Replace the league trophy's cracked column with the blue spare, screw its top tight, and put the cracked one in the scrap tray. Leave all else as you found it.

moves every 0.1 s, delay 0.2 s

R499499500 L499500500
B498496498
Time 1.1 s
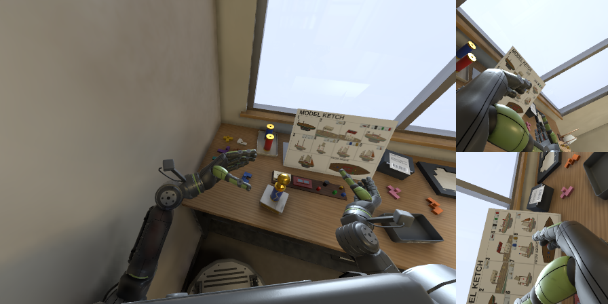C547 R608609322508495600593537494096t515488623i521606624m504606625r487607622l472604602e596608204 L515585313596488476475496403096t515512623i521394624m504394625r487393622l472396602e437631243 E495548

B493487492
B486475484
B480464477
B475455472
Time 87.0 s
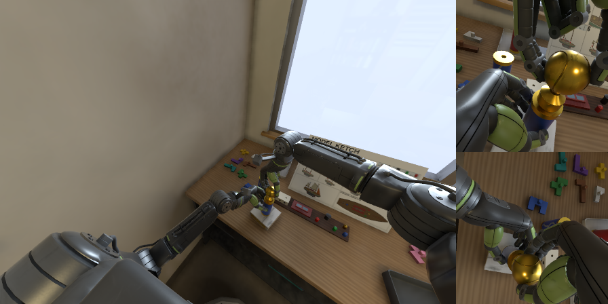C539 R542623343515588455472547584036t514519624i524570625m506569625r490542557l478541551e583559281 L541646343577560478472501404033t516479624i522430626m504432625r488437622l473434609e439630282 E527539

R499499498500518500500
R499499498500519500500
R499499498500519500500
R499499497500521499500e501494499
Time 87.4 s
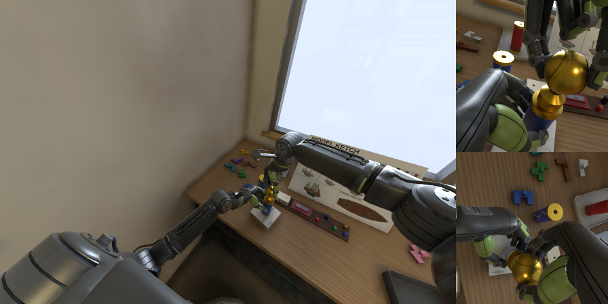C539 R543623343501588453497547588036t514519624i524571625m506569625r490542556l478542551e585558280 L541646343577560478472501404033t516479624i522430626m504432625r488437622l473434609e439630282 E527539

R500499497500535499500
R501499497500550500500
R501499496501557500500
R501499495501558499500e500496500
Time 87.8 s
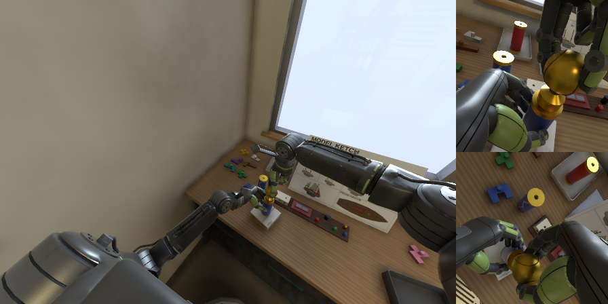C539 R543623343477588459543547577036t514520624i524571625m506569626r490542556l478542551e586557280 L541646343577560478472501404033t516478624i522430626m504432625r488437622l473434609e439630282 E527539

R500499494500558499500e497495502
R499499495500558500500e496499502
R498499494500559500500e495502503
R498499495500557499500
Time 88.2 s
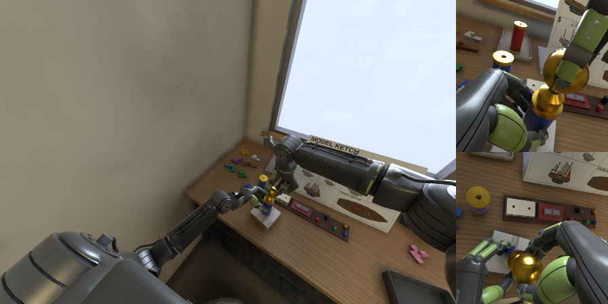C539 R543623343453588492587547515036t515520624i524571625m506569626r490542556l478542551e587555280 L541646343577560478472501404033t516478624i522430626m504432625r488437622l473434609e439630282 E527539

R498499496500548499500
R498499497500537500500
R499499498500520500500
Lt499479495
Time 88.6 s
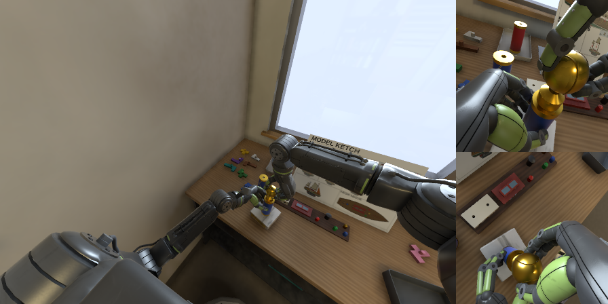C539 R543623342460588525575547453035t515520624i524571625m506569626r490542556l478542551e585557281 L541646343577560478472501404033t516478624i522430626m504432625r488437622l473434609e440630282 E527539

R500499500500501500500 L500503498
hold
L500502498
R500499499500500500500
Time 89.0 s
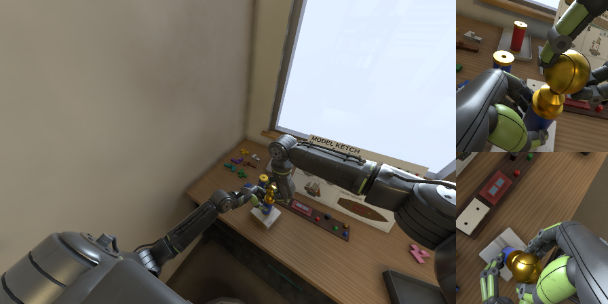C539 R543623342462588527572547448035t515520624i524571625m506569626r490542556l478542551e585557281 L541646343577560478472501404033t516478624i522430626m504432625r488437622l473434609e440630282 E527539

hold
hold
hold
R501499500500496500500t502515497i499492498m499492497
R501499501500491500500t501506499i500497499m500497499
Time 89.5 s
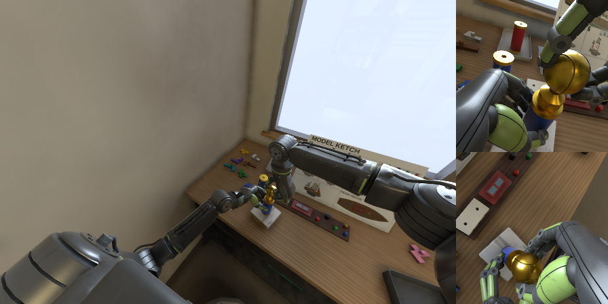C539 R543623342462588528571547448035t515520624i524571625m506569626r490542556l478542551e585557281 L541646343577560478472501404033t516478624i522430626m504432625r488437622l473434609e440630282 E527539

R502499501500484500500t500499500i500501500m500501500
R502499502500476500500t500497500i500503500m501503500
R502499503500465500500t500496500i500504500m500505500
R502499503500456500500t500494500i500506500m500509499r500500503l500499503e505496497
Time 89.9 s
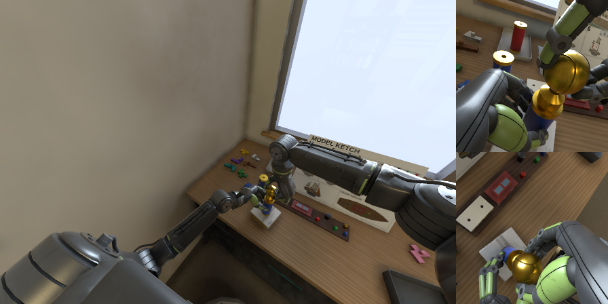C539 R543623342458588521579547461038t515518624i524573625m506571626r490542556l478542551e585557281 L541646343577560478472501404033t516478624i522430626m504432625r488437622l473434609e440630282 E527539

R501499503500450500500t500497500i500504500m500509499r500499504 L500503498
R500499502500446500500m500504500r500497504l501498506
R499499502499444500500t500501500r500499505e501498500 L500502498
R498499502499444500500m500498500l500500503
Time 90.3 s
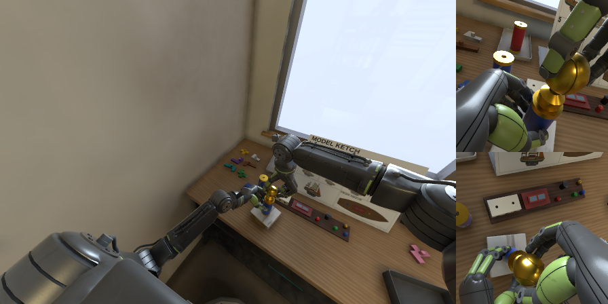C539 R543623343454588489586547521051t515514624i524578625m506580625r490541559l478541554e587556280 L541646343577560478472501404033t516478624i522430626m504432625r488437622l473434609e440630282 E527539

R496499502500444501500r500501503l500500502
R496499501500444501500r500500502l500500502
R496499500500444500500r500500502e496503501
R496499499500444500500e493502504
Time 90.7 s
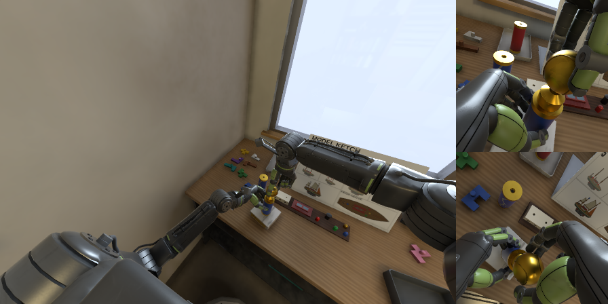C539 R543622343478588458541547578049t515515624i524579625m506579625r490541564l478540558e586557280 L541645343577560478472501404033t516479624i522430626m504432625r488437622l473434609e440630282 E527539

R496499498500444500500r500500501e494504502
R496500497499444501500e492507503 L500503498
R497498497500444501500e492505504
R498500496500444500500
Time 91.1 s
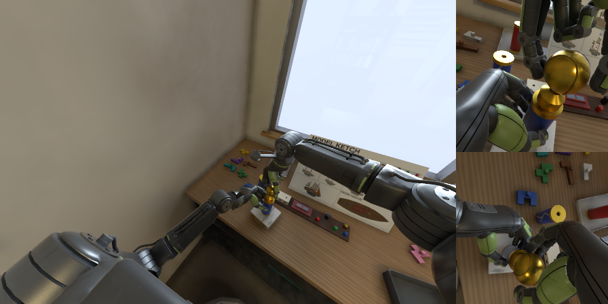C539 R542623343517588456468547582049t515515624i524579625m506579625r490541565l478540559e583559281 L541646343577560478472500404033t515478624i522430626m504432625r488437622l473434609e440630282 E527539

R498498495500445500500
R499499495499444501500 L501502498
R500499495499444501500e494501501
R500499495500444500500e494498503
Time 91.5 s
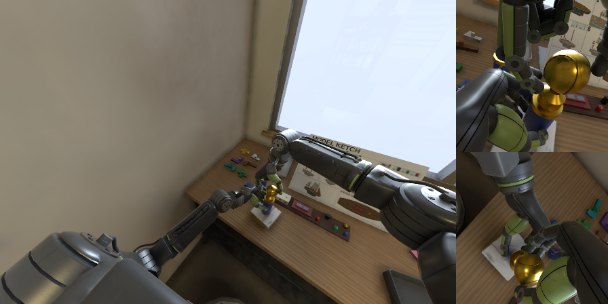C539 R542622343544588484417547530049t515515624i524579625m506579625r490541566l478540559e580561283 L541645343577560478472501404033t516479624i522430626m504432625r488437622l473434609e440630282 E527539

R502499495500444500500e496500502
R503499494499444500500e498501501
R503498495499444501500e499499501
R504499496500445501500e503499499
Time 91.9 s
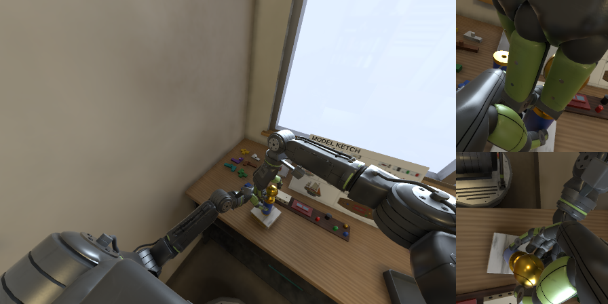C539 R542622342541588522423547457049t515515624i524579625m506579625r490541566l478540559e579561283 L541645343577560478472501404033t516478624i522430626m504432625r488437622l473434609e440630282 E527539

R505499497500445500500e504499498
R505500498499446500500e502497500
R504500499499454500500
R503499499499464500500
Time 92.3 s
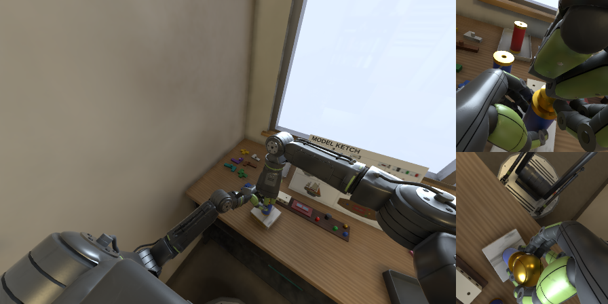C539 R543623342510588546481547414049t515515624i524579625m506579625r490541566l478540559e581561282 L541646343577560478472500404033t515479624i522430626m504432625r488437622l473434609e440631282 E527539

R502497499500480500500
R501499499500493500500
hold
hold
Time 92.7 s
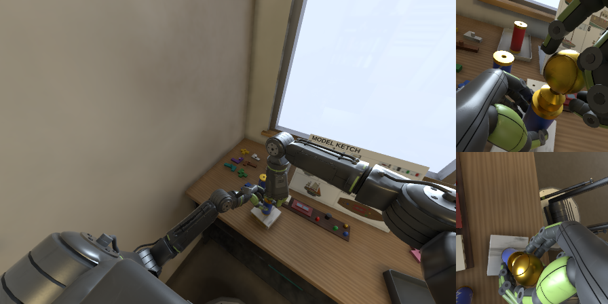C539 R543622342490588546520547414049t515515624i524579625m506579625r490541566l478540559e582559282 L541645343577560478472501404033t516478624i522430626m504432625r488437622l473434609e440630282 E527539

R500499499500503500500t500505500i500495500m500495500
R500499499500505500500
R499499498500507500500t500505500m500495500
R499499498500512500500t500499500i500496500m500495500
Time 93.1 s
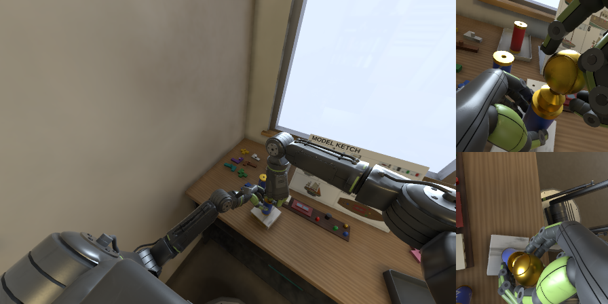C539 R543622342491588546518547413045t515517624i524576625m506576625r490541566l478540559e582559282 L541645343577560478472501404033t516478624i522430626m504432625r488437622l473434609e440630282 E527539

R499499498501521500500i500496500m500495500
R498500499501531500500t500499500i500496500m500495500e496502501
R497499500501544500500t500505500i499499500m500499500
R496499502501553500500t501513498i499497499m500496498r500500498l501500498e494502502
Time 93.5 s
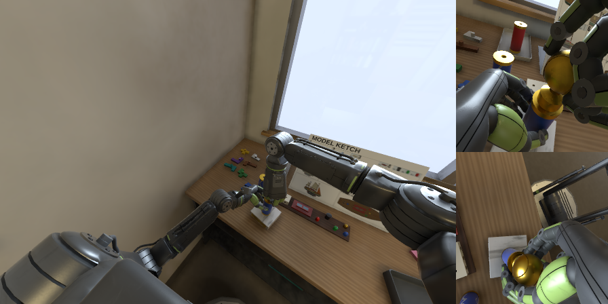C539 R543622342503588547496547412041t515516624i524572625m506571625r490541566l478540559e581560282 L541645343577560478472501404033t516478624i522430626m504432625r488437622l473434609e440630282 E527539

R496499502501557500500t501519497i499493499m500492497r500500497e496500502
R497499502501559500500i499492498m500491497l501500497
R498499503501559500500t501518496i499491498m500490497r500500497
R499499503501558500500t501518496i499491498m500489497r500500497l500500498
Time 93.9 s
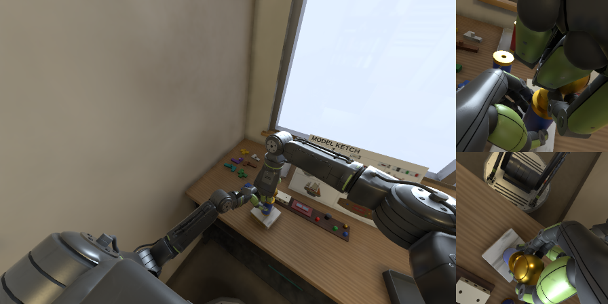C539 R542622342536588530433547442037t515520624i524571625m506571625r490541563l479540557e579561283 L541645343577560478472501404033t516478624i522430626m504432625r488437622l473434609e440630282 E527539

R500499503501558499500l500500498e503497499
R502499503501558499500r500500497l500500498
R503499503501558500500
R504499502501558500500t502518496r500501497l500501498e508495498
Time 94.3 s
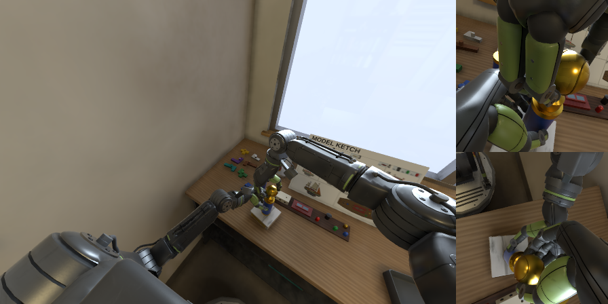C539 R542623343546588491413547515036t515520624i524570625m507571625r490540560l479540555e580561283 L541646343577560478472500404033t515478624i522430626m504432625r488437622l473434609e440630282 E527539

R505499501501558499500e508492498
R505499501501559499500e508494497
R505499499501559499500m499489497r499501499l500501499e507495498
R506499498500558499500e507493496 L500503498
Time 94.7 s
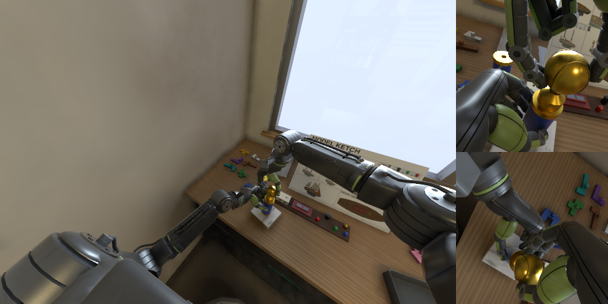C539 R543622343522588459457547577036t515520624i524570625m507571625r491541557l479541552e584558281 L541645343577560478472501404033t516478624i522430626m504432625r488437622l473434609e440630282 E527539

R506499497500559500500e505495498 Le500500500
R505499496500559500500r500501499l500500499e504495499
R505499495500559499500 L500502498
R504499494500558499500 L500502498t498479495m501505499
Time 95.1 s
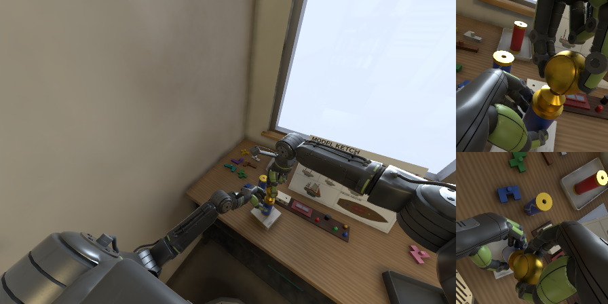C539 R543623343481588457533547582036t515520624i524571625m506571625r490542557l478542552e587556279 L541646342577560478472501404033t516479624i522430626m504432625r488437622l473434609e440631282 E527539

R503499494500558499500
R501499493500558500500e497499502
R500499493500559500500e495499502
R499499493500556500500e495503502
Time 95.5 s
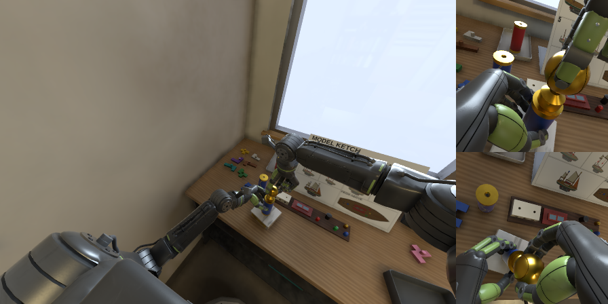C539 R543622343455588487585547525036t516520624i524571625m506571625r490543556l478541551e587555279 L541645342577560478472500404033t516479624i522430626m504431625r488437622l473434609e440630282 E527539

R499499494500548500500e495504502
R498499495500537500500e494503503 Le500503501
R499499497500521500500
hold
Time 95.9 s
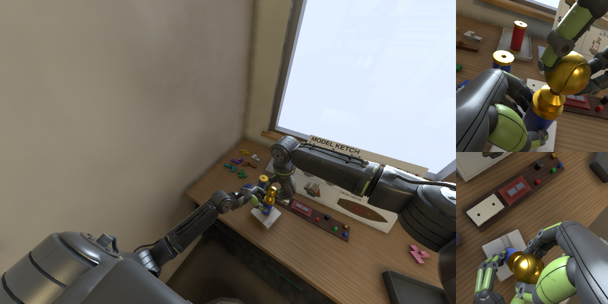C539 R543624342459588523578547459036t516520624i524571625m506571626r490543556l478541551e585558280 L541647342577560478472500404033t515479624i522430626m504431625r488437622l473434609e439631282 E527539

Rt499518496m500490497
R499499498
Rt499514498i499493499m500493498
R499499498499497500500t500505499i500498499m500497499
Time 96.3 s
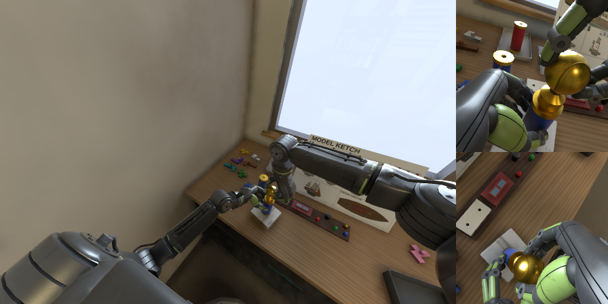C539 R543623342462588527572547450036t516520624i524570625m507571625r490543556l478541551e585557281 L541645343577560478472500404033t515479624i522430626m504431625r488437622l473434609e439630282 E527539

R500499499499493500500t500499500i500501500m500501500
R500499500500485500500t500497500i500503500m500503500
R500499501500476500500t499495500i500505500m500505500
R501499502500465500500t498495500i500507500m500507500r500500503l500499504
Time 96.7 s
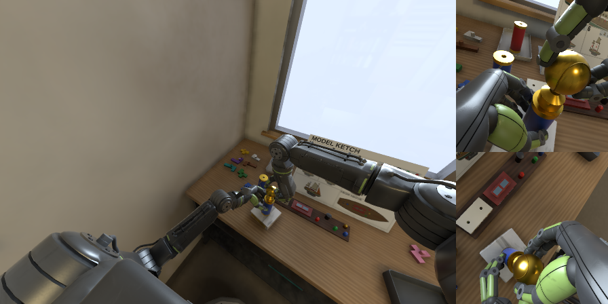C539 R543623342459588522578547458040t517518624i524572625m507572626r490543556l478541551e585557281 L541645343577560478472500404033t515479624i522430626m504431625r488437622l473434609e439630282 E527539

R501499503500456501500t498498500i499505500r500499504l500499503
R501499503500450501500t499500500m500502500r500498507l501498506e504496499
R500499503500446500500r500499504l501500503
R499498503500445500500t500501500r500501503l500500503
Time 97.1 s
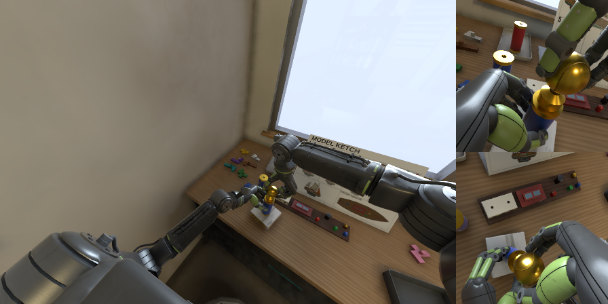C539 R543623343453588493587547513050t515514624i524579625m507579626r490541560l478540555e586556280 L541645343577560478472500404033t515479624i522430626m504431625r488437622l473434609e440630282 E527539

R497498503500445501500r500500502l500500502e499502501
R497499502500445501500r500500502
R496500501500444500500 Lt500479495m500506498
R496500499500444500500r500499501l501500501e495504503 L500502498
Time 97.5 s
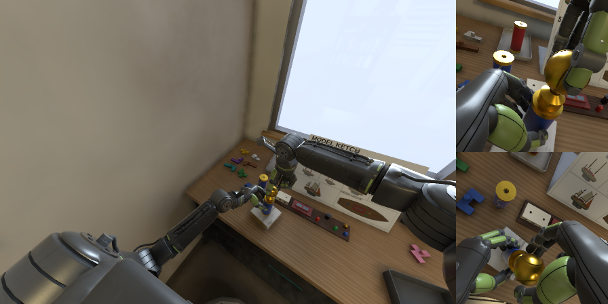C539 R543623343473588461549547574049t515515624i523579625m507579626r490541564l478540558e587557280 L541646343577560478472500404033t515479624i522430626m504431625r488437622l473434609e440630282 E527539

R496499499500444500500r500499501e493502504
R496499498500445500500r500499501e493504503
R496499497500445501500e493506503
R497499497499444501500e492506502
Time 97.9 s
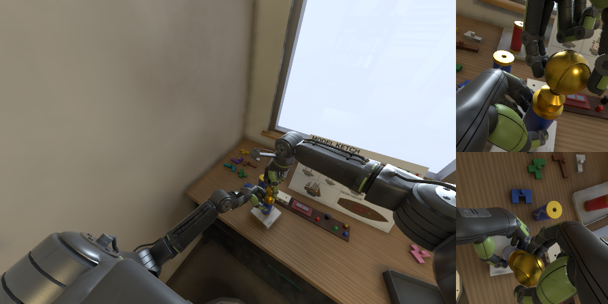C539 R542623343512588455477547585049t515515624i523579625m507579626r490540566l479540559e584558281 L541646343577560478472500404033t516479624i522430626m504431625r488437622l473434609e439630282 E527539

R498498496500444500500
R498499494500444500500
R499498495500444501500
R500499495499445500500e492502503
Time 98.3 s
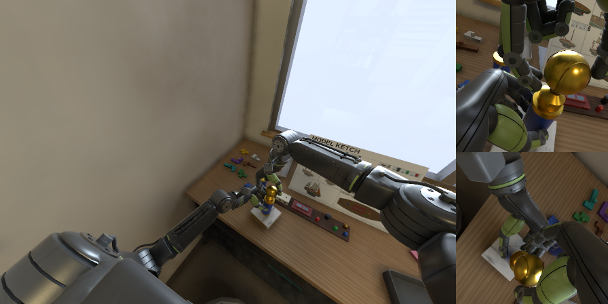C539 R542623343542588480420547538049t515515624i523579625m507578626r490540566l479540559e581561282 L541646343577560478472500404033t516479624i522430626m504432625r488437622l473434609e440630282 E527539

R500499495499445500500e493499502 L501503498
R501499495500445500500e496500502
R503499495500444501500e500501500
R504500495499444501500
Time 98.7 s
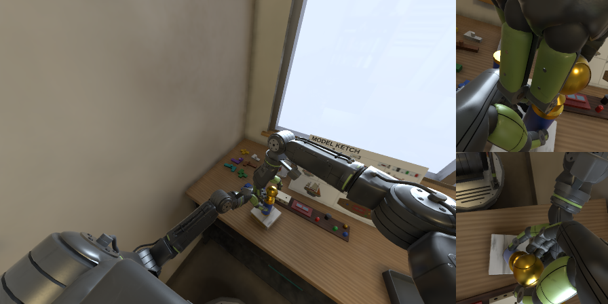C539 R542623343544588518419547466049t515515624i523579625m507578626r490540566l479540559e579562283 L541646343577560478472501404033t516479624i522430626m504432625r488437622l473434609e440630282 E527539

R504499496499445500500 L501502498
R504499497499445500500e502497499
R505499498499446500500e503494500
R504499499500454500500e504496499
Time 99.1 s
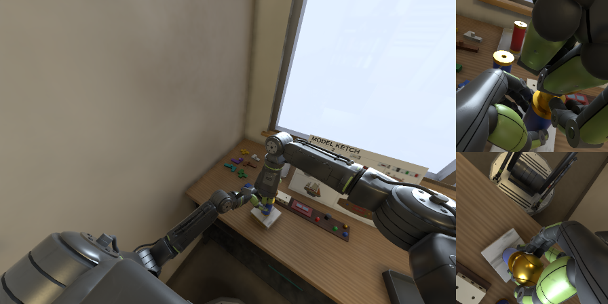C539 R542623342515588544472547416049t515515624i523579625m507578626r490540566l479540559e580562283 L541646343577560478472500404033t516479624i522430626m504432625r488437622l473434609e440630282 E527539

R503499499500464500500e504499498
R502498499500480501500
R501501499499493500500
R500499499
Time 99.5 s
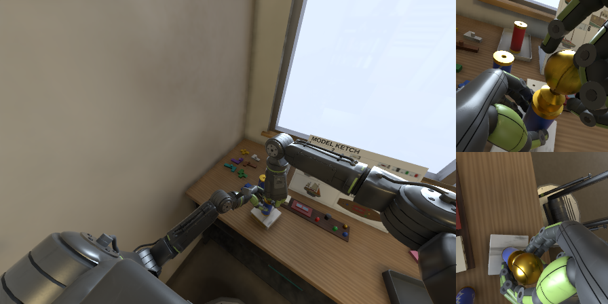C539 R543623342490588546519547414049t515515624i523579625m507578626r490540566l479540559e582561282 L541646343577560478472501404033t516479624i522430626m504432625r488437622l473434609e440630282 E527539

L500503498
hold
L500502497
R501499499500502500500t500505500i500495500m500494499
R500499499500503500500 L500503498
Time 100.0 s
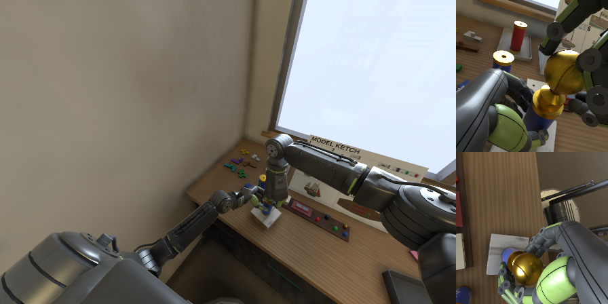C539 R543623342490589545520547414049t515515624i523579625m507578626r490540566l479540559e582561282 L541646343577560478472501404033t516479624i522430626m504432625r488437622l473434609e440630282 E527539

R499499499501506500500t500505500m500495500
R499499499501509500500t500504500i500496500m500496500
R499499498500516500500t500499500i500501500m499500500
R498499499500526500500t501506499i500498500m500497499r500500499e496500501
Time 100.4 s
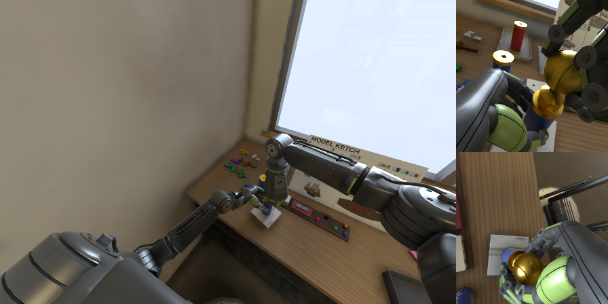C539 R543623342493588547514547413040t515519624i523574625m507573625r490540566l479540559e581561282 L541646343577560478472501404033t516479624i522430626m504432625r488437622l473434609e440630282 E527539

R497499500501537500500t501514497i499494499m500494498r500500497l500500497
R496499500501549500500t502519496i499491499m500492498
R497499500501556500500t501511498i500495499m499494498r500500497e496502502
R497499501501558500500t502513498i500493499m499492498r500500497l501501498
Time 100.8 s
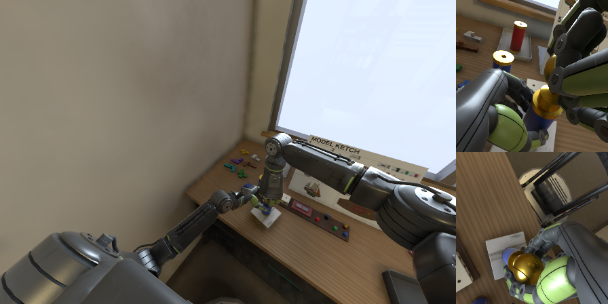C539 R542624343515588545473547416037t515521624i523573625m507573625r490540564l479540558e579562283 L541646343577560478472501404033t516479624i522430626m504432625r488437622l473434609e440630282 E527539

R497498502501558500500t502515497l501501498
R498498502501558500500t503518497i499492499m500492498r500500497l500501498e500500501
R499499502501559500500t503519496l500500498 L500502498
R500499502501558500500m500492498r500501497l500500498
